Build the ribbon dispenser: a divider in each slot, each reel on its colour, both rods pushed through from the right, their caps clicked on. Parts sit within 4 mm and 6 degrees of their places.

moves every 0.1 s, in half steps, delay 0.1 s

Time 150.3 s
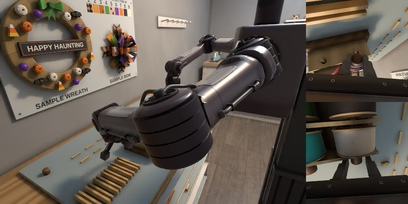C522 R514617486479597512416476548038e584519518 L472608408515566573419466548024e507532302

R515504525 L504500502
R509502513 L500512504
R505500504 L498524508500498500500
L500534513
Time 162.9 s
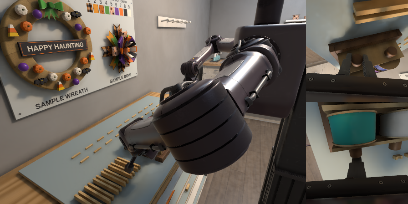C522 R537618478479597512416476549000e595520522 L493617402515567573419466547025e514528294

R499498493 L510498511
R497498492 L508498510
R497498492500500500500 L510498511
R496498489 L513498515e486500511
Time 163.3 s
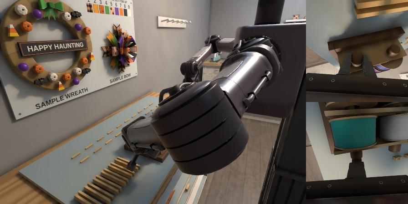C522 R537617477479597512416476549000e593519522 L494617404514567573419466547025e513529295

R493498486 L516498518
R492500483 L516498518
L519498520
R491500481 L519498522
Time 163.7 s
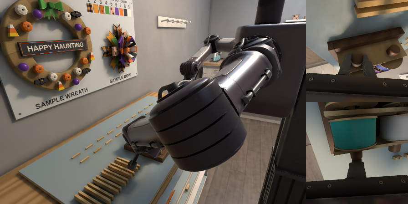C522 R537617477480597514416476549000e591519521 L494617404513568572419466547025e513528295

hold
R492500483
R493500486 L516498518
R496500489 L512498512
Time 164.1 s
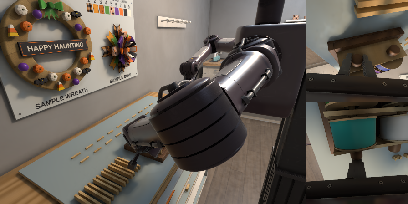C522 R537617477480597514416476549000e591519521 L494617404513568572418466546025e513528295

R497500492 L509498509
R500500496 L507498503
R503500499 L504498502
R504498502 L504498502
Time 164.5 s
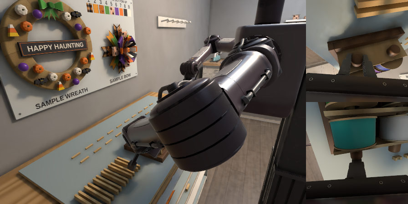C522 R537617477480597513416476549000e592519521 L494617404513567573419466547025e513528295

hold
L503498499
hold
hold
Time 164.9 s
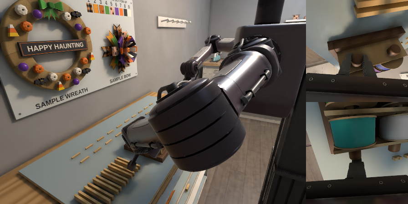C522 R537617477479597512416476549000e593519522 L494617404514567573419466547025e513528295

L503498499500500500517
hold
hold
L502498501
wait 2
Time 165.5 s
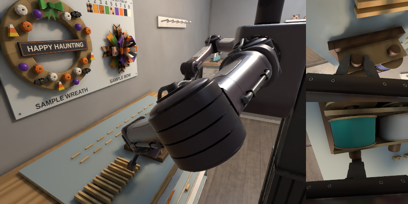C522 R537617477479597512416476549000e593519522 L494617404514567573419466547039e513528295

hold
R507496508 L502490492
R513492519 L498480479
R519466531 L497456468
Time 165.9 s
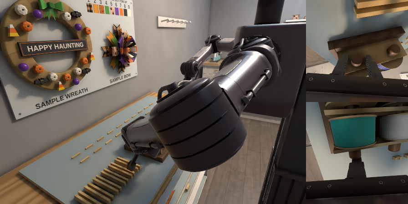C522 R537617478479597512416476549000e594519522 L494616403515567573419466547042e513528295

R524436535500500500540 L495430458500500500518
R525422536500500500540 L497416459
R523424532500500500540 L498418466
R517440525500500500540 L496436476
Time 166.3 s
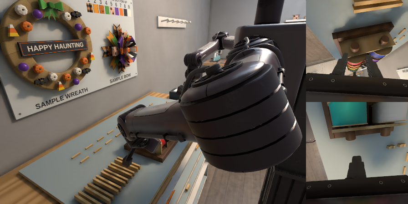C522 R541605485479597512416476549000e607514525 L493603395514567573419466547042e523521288

R510462518500500500540 L496458485500502500500
R502482510501500498532 L499478493
hold
R502498501
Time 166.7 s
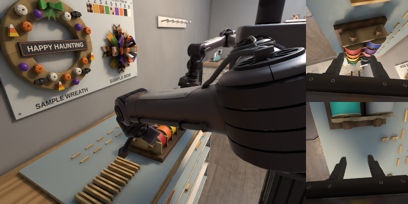C522 R544596489479597512416476549056e614512525 L492593391515567573419466548060e528519285

hold
hold
hold
hold
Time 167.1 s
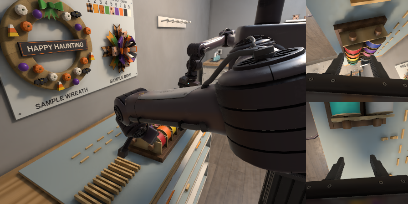C522 R544596489480597512416476549060e614512525 L492593391515567573419466548060e528519285

hold
hold
hold
hold
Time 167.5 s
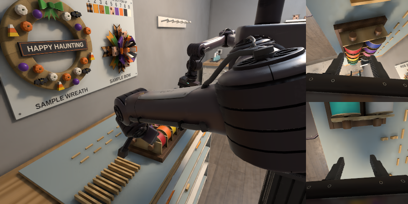C522 R544596489480597512416476549060e614512525 L492593391515567573419466548060e528519285

hold
hold
hold
hold
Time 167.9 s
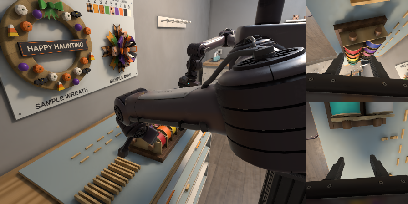C522 R544596489480597512416476549060e614512525 L492593391515567573419466548060e528519285

done
